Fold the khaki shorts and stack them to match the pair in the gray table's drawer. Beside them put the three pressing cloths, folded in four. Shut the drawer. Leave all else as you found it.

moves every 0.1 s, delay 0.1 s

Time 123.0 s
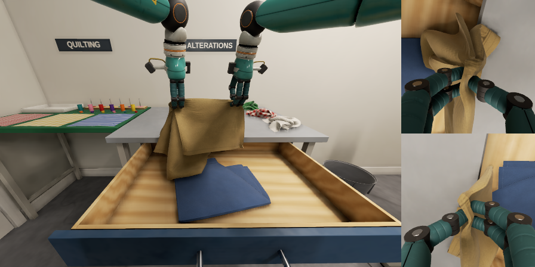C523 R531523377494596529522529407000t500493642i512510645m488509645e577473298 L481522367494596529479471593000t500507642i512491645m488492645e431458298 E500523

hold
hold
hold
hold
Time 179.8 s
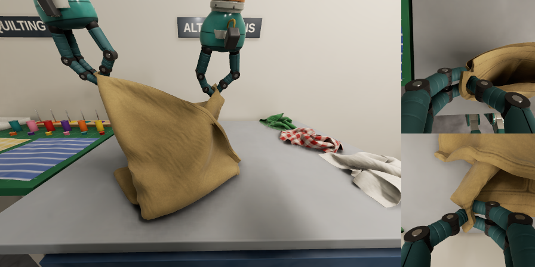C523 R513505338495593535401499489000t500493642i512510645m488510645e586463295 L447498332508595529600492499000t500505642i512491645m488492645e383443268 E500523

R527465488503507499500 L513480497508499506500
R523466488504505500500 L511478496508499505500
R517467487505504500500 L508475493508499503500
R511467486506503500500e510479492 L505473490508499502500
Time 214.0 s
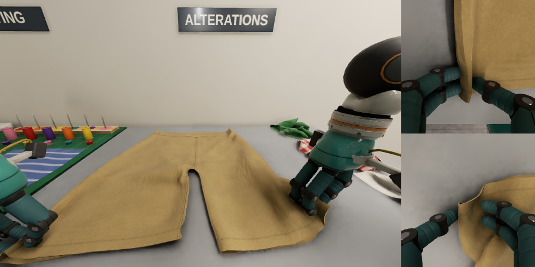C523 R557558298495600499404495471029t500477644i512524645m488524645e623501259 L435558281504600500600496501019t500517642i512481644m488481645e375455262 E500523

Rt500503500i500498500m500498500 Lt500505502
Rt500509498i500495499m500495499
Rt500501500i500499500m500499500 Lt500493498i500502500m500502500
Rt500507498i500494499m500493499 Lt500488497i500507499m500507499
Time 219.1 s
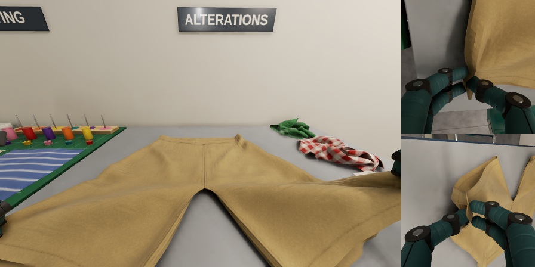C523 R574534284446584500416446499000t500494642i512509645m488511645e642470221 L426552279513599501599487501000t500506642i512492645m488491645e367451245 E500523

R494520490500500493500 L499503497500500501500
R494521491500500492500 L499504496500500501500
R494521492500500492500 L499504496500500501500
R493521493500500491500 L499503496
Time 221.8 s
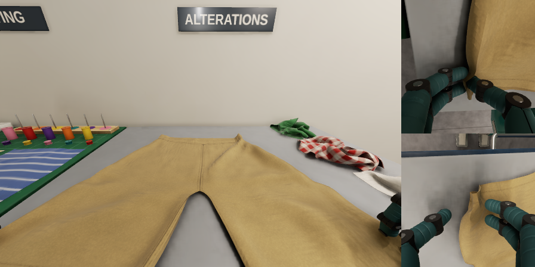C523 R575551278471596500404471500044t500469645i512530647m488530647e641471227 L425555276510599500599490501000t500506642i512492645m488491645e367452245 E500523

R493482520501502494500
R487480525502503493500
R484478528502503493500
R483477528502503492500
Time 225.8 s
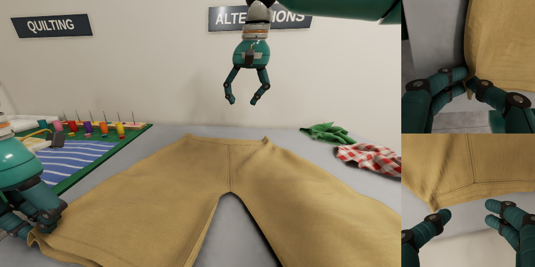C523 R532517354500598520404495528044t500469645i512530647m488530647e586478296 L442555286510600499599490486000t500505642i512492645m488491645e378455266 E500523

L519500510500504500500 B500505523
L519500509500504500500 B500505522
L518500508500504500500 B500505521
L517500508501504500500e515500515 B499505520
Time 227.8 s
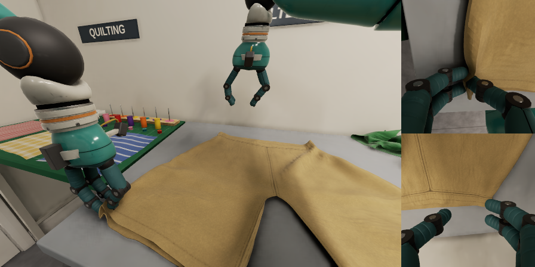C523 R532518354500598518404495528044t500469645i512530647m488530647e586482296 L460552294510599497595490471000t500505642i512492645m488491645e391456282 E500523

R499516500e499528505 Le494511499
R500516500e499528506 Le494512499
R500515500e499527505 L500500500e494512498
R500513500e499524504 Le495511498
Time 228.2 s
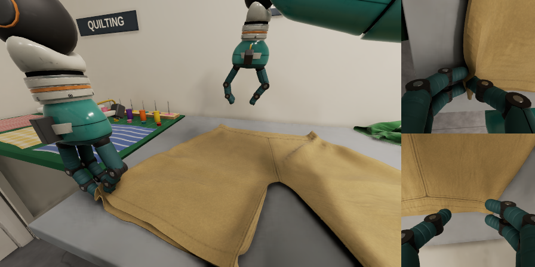C523 R532517355500598519404495528044t500469645i512530647m488530647e586485300 L460542296510599497595490471000t500505642i512492645m488491645e388452283 E500523

R500510501e498519503 Le496509498
R500508500e498515502 L500501500e498507499
R500504500501500500500e498510502 Le499504499
R500501500e499506501 L500501500
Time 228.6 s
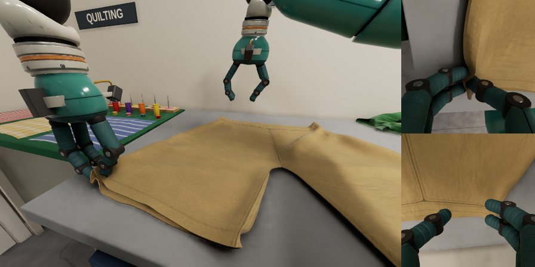C523 R532514356500598519404495528044t500469645i512530647m488530647e585486301 L460536296510599497595490471000t500505642i512492645m488491645e387448283 E500523

hold
hold
hold
hold
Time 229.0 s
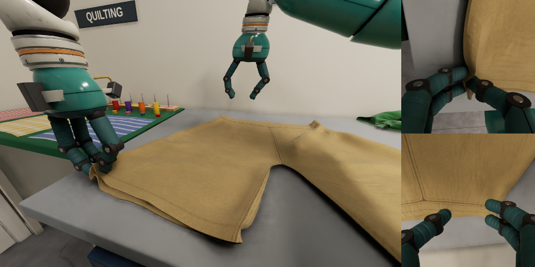C523 R532513356500598520404494528044t500469645i512530647m488530647e585486302 L460535296510599497595490471000t500505642i512492645m488491645e387448283 E500523

E489500
E466500
E442500
E433500
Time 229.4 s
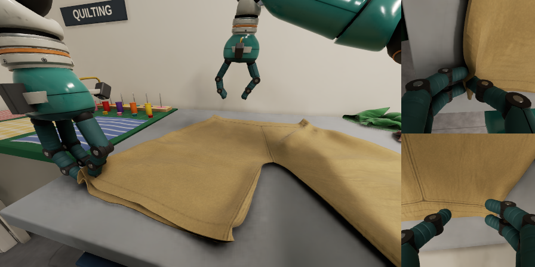C523 R517514359498598520402494517044t500469645i512530647m488530647e576486311 L452535291510599498598490482000t500505642i512492645m488491645e381448270 E493523

E447500
hold
hold
hold
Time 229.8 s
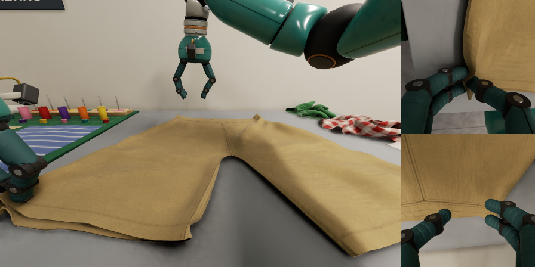C523 R494514360494598519400494499044t500469645i512530647m488530647e560486323 L442535282510599500599490500000t500505642i512492645m488491645e376448247 E483523

hold
hold
hold
R490508508499501498500t500499500i500501500m500501500e490491502
R481516517497502497500e478488502
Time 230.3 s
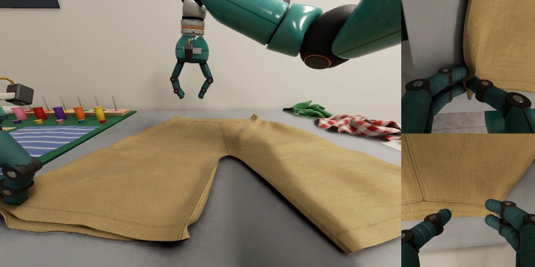C523 R491515361495598518400496499044t500469645i512530647m488530647e558484324 L441535281510600500600490500000t500505642i512492645m488491645e375448247 E483523

R477519520497503497500e468491501
R477519519497502497500
R477518519497502497500
R478518519497503497500
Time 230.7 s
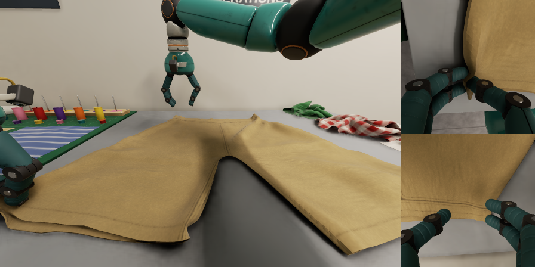C523 R482523370501599513400500503045t500468645i512531647m488531647e542481323 L442536281510600500600490500000t500505642i512492645m488491645e376448247 E483523

R480517517498502497500
R483516515499502497500
R488514511499502498500
R495514506
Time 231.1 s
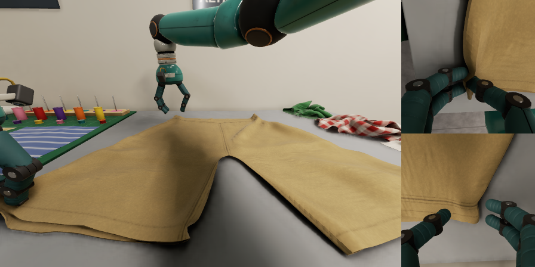C523 R474530376505599509400505506045t500468645i512531647m488531647e524476318 L442536281510600500600490500000t500505642i512492645m488491645e376448247 E483523

R501514503
R503514502
R503514501
R503514500
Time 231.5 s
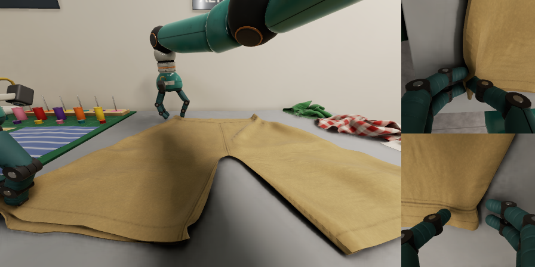C523 R475536377506599509400505506045t500468645i512531647m488531647e523478317 L442536281510599500599490500000t500505642i512492645m488491645e376448247 E483523

R502510500
hold
hold
hold
R502504500t500502500i500499501m500498500
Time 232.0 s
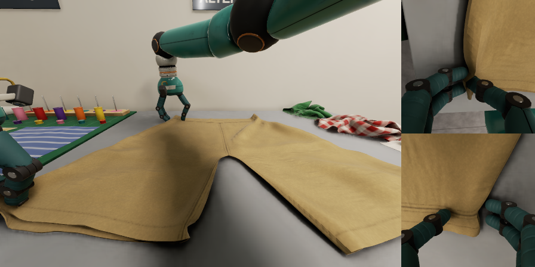C523 R475538377505599510400504506045t500468645i512530646m488531647e524480317 L441536281510599500599490500000t500505642i512492645m488491645e376448247 E483523

Rt500506499i500496500m500495499
Rt500512497i500491499m500490498
Rt500520494i500484497m500484496
Rt500518494i500484496m500486496
Rt500492503i500503502m500505502
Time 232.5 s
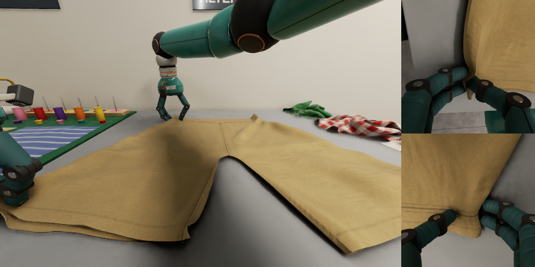C523 R475539377505599509400504507014t500486641i512518644m488517644e524480317 L442536281510599500599490500000t500505642i512492645m488491645e376448247 E483523

R501501499500500499500t500486505i500511504m500510503
Rt500487505m500508503
R500502500t500493502i500511504
Ri500511503
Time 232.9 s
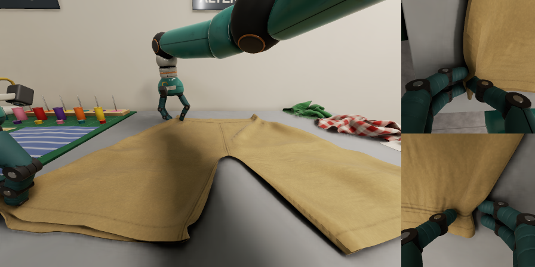C523 R476538377506599510400505507031t500475645i512521645m488525647e524480317 L442536281510599500599490500000t500505642i512492645m488491645e376448247 E483523

Rt500502500i500503502m500498500
Rt500507498i500498500m500495499
Rt500511497i500495499m500493498
Rt500510497i500494499m500493498
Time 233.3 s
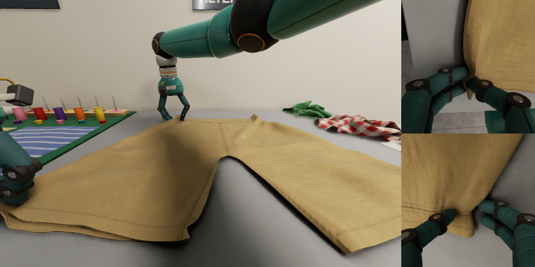C523 R475538377505599510400505506027t500477645i512520645m488522646e524480317 L442536281510599500599490500000t500505642i512492645m488491645e376448247 E483523

Rt500510497i500492498m500492498
Ri500494499
Rt500507498i500493499m500493499
Rt500504500i500496500m500496500
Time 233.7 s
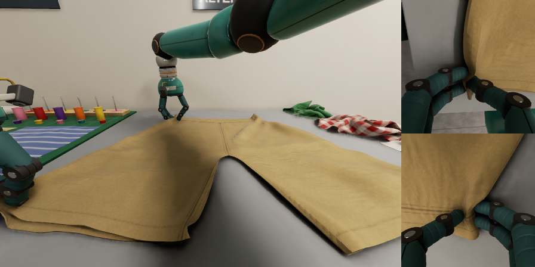C523 R475539377506599509400505507009t500488642i512513644m488514644e524480317 L442536281510599500599490500000t500505642i512492645m488491645e376448247 E483523

Rt500505499i500494499m500495499
Rt500503500i500496500
Rt500504499i500495499m500495499
Rt500502500i500497500m500497500
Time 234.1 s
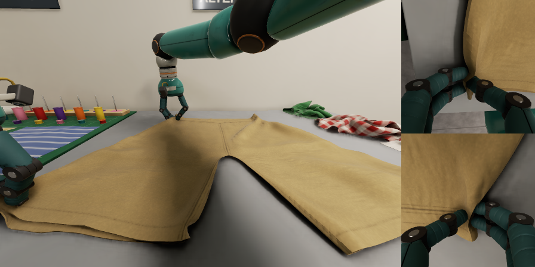C523 R476539377506599509400505507000t500492642i512508644m488510644e524480317 L442536281510599500599490500000t500505642i512492645m488491645e376448247 E483523

Rt500507498i500494499m500494499
hold
Rt500514493i500488495m500489495
Rt500518490i500484493m500485493
Rt500518490m500485493
hold
Ri500484492m500485493
Rt500518490
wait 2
R501498500 L502495500500500502500
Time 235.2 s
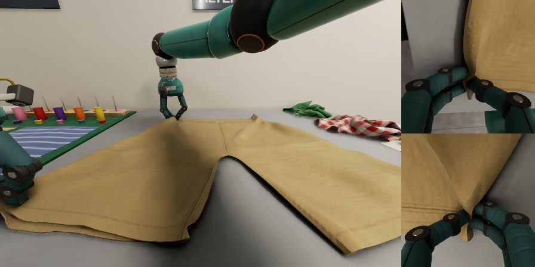C523 R475539377506599510400505507000t500495642i512507644m488507644e524480317 L442536281510599500599490500000t500505642i512492645m488491645e376448247 E483523

R502494500 L503491501500499504500
R503492501 L504489501500499504500
R503491501 L504489500500499504500
R502491500t500515491i500485493m500486494 L505488500500500504500
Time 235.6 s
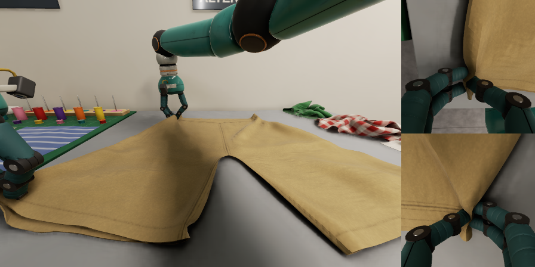C523 R476536377506599509400505507000t500495642i512507644m488507644e526479318 L443532282505600500600495501000t500505642i512492645m488491645e378445250 E483523

R503491500t500510495i500490496m500491496 L506488500499500503500
R505490500t500504499i500494499m500495499 L508486501499499502500
R506489500i500494498 L510484501
R507490500t500505498 L512482501500500501500
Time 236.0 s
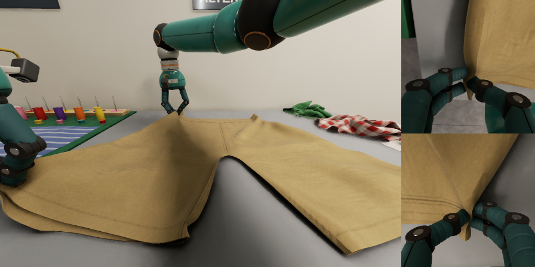C523 R478532377506599510400505507000t500494642i512507645m488508645e529478320 L446526282501600500600499502000t500505642i512492645m488491645e381442253 E483523

R507490500t500506497i500493497m500494497 L513482501
R507489500 L513481501
R507489500 L513481501e508486504
R507489501m500494498 L513481501
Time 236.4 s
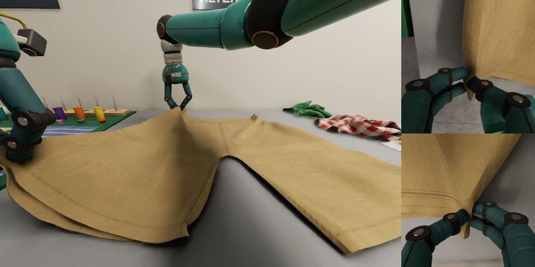C523 R481527377506599510400505506000t500494643i512507645m488507645e533477321 L451518282500600500600500502000t500505642i512491645m488491645e385437255 E483523

R508489500 L514482501
R508489500 L514482501
R508490501501500500500 L515482501500501500500
R508491501503501501500 L517483501500502500500
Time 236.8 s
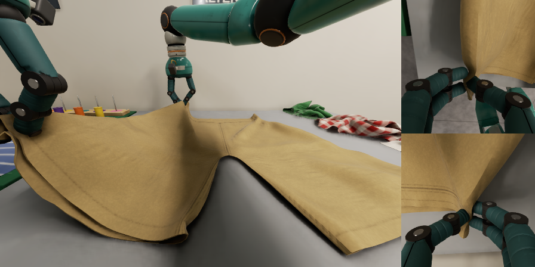C523 R485522377506599510400505507000t500494643i512507645m488507645e537476322 L457510282500600500600500502000t500505642i512491645m488491645e389433258 E483523

R510492501504501502500 L519484502500503499500
R511492501504501502500 L520486502500503500500
R511493501504502502500 L521486502500504500500
R511492501505502502500 L521486502500504500500e518488509
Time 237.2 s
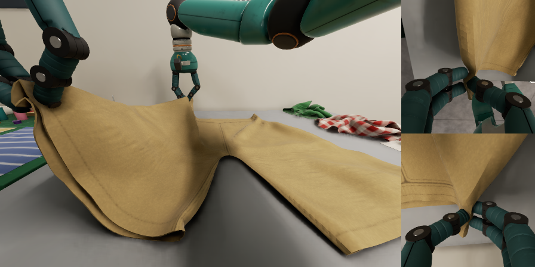C523 R489519377503599516400502508000t500494643i512507645m488507645e545478324 L466503283500600500600500497000t500505642i512491645m488491645e396429263 E483523

R511493501505502502500 L521486502500504500500
R511492501505501503500e521500502 L521485501500504500500
R510494500504501502500 L520486501500504499500
R507496500502501501500 L512492501
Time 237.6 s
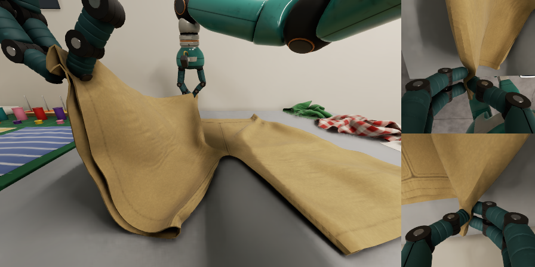C523 R494516378500597523401498511000t500494643i512507645m488507645e554479325 L475497284500600500600500491000t500505642i512491645m488491645e404425266 E483523

hold
L500500500
hold
hold
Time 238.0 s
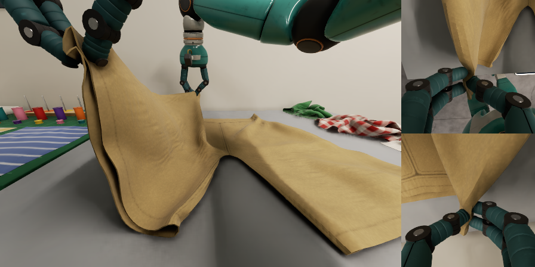C523 R495515378500597524401497511000t500494643i512507645m488507645e555479325 L477495284501600499599499490000t500505642i512491645m488491645e405424267 E483523

R500500500501500500500
hold
hold
B499498501
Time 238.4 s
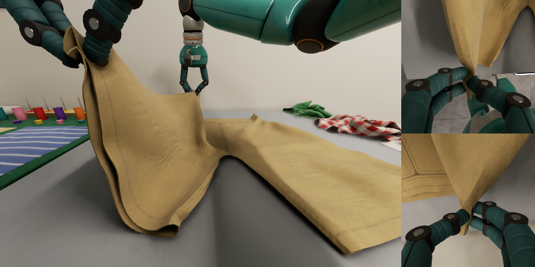C523 R495515378500597525401497511000t500494643i512507645m488507645e555479325 L477495284501600500599499490000t500505642i512491645m488491645e404425267 E483523

B498495502
B496491504
B494487505
B493483506
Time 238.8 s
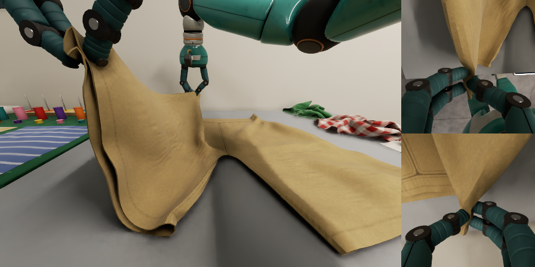C523 R495515378500597525401497511000t500494643i512507645m488507645e556479324 L477495284501600499599499490000t500505642i512491645m488491645e405425266 E483523

B492479507
B490476509
B489473510
B488471511
